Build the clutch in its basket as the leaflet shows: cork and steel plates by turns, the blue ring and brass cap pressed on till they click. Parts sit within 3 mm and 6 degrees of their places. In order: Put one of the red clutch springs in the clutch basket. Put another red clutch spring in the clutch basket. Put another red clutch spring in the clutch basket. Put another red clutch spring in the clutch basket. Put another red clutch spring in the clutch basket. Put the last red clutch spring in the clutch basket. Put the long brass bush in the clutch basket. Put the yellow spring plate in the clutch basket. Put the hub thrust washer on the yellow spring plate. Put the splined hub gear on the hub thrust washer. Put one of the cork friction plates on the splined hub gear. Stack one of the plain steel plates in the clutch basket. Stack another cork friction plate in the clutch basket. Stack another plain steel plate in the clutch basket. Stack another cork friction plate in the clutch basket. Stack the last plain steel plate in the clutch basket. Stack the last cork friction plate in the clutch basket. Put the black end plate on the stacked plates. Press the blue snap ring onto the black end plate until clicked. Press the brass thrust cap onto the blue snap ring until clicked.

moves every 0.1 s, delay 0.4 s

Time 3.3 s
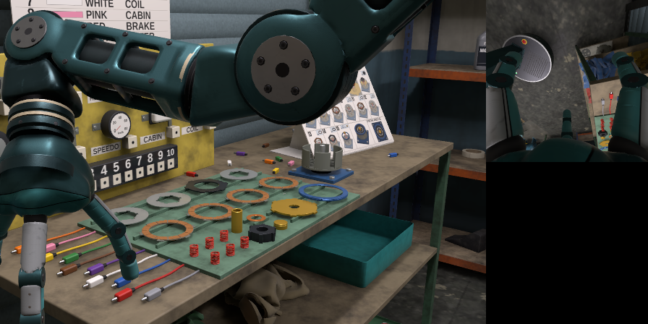C515 R452565373500600500486500599148t500416653i573542653m427542653e511508366

hold
R499500501501499501500t500506500i495497500m505497500
R498501504502496503500t500512500i490494500m510494500
R496502507504493505500t500511500i490494500m510494500
R494503509505490507500t500509500i491495500m509495500
R493503510506488508500t500506500i491495500m509495500
R493503512507486508500t500505500i491495500m509495500
R492503512508484508500t500505500i491495500m509495500
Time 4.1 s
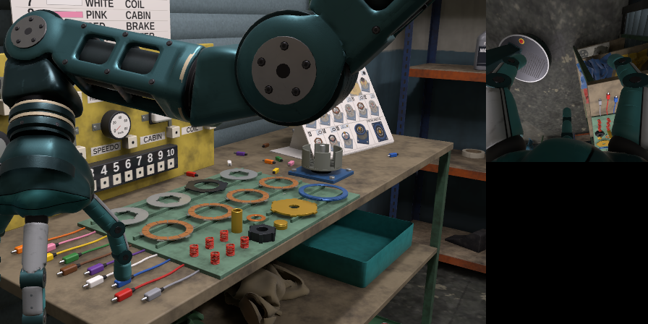C515 R451565375496600503481497598130t500427653i563537653m437537653e511508366

R492502512508484508500t500507500i491495500m509495500
R493501510508484508500t500508500i490494500m510494500
R494500510508483507500t500508500i490494500m510494500
R494500509508483507500t500508500i490494500m510494500
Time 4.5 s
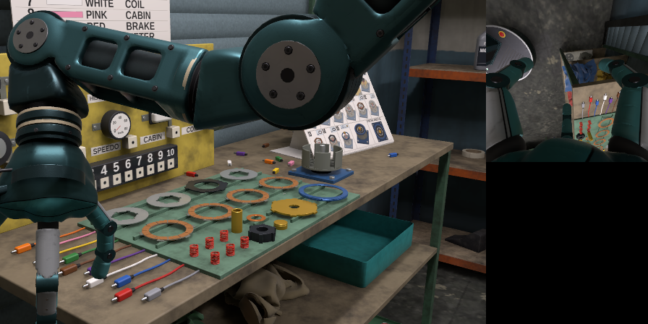C515 R447567380483598510463484592109t500434653i553531653m447531653e512509366

R495500508507483506500t500508500i490494500m510494500
R496500507507483505500t500508500i489494500m511494500
R496499507507482504500t500509500i489494500m511494500
R497499506508482504500t500512500i489493500m511493500
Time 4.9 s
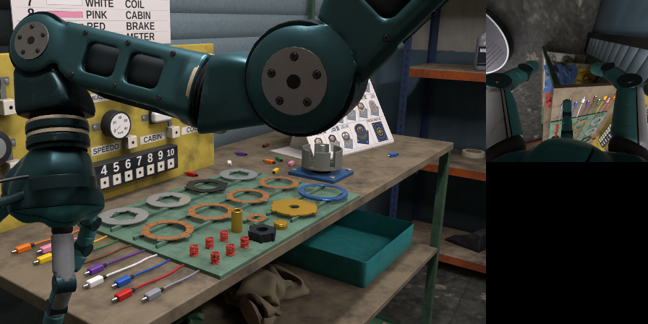C515 R444567384470594515445470578084t500444653i541524653m459524653e513510365

R498499505507482503500t500512500i489493500m511493500
R499499504507482502500t500513499i495497499m505497499
R500499504507482501500t500513499i495497499m505497499
R501499504507482501500t500513500
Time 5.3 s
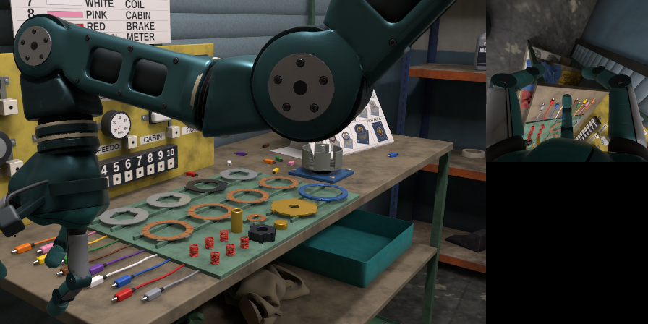C515 R442567387460590515430459558057t500456653i529516653m471516653e515511364

R502499504506482501500t500503499i493496498m507496498
R503499503506482500500t500511495i481489491m519489491
R504500503506482499500t500501500i500500501m500500501
R504500502506482498500t500510498i493496497m507496497
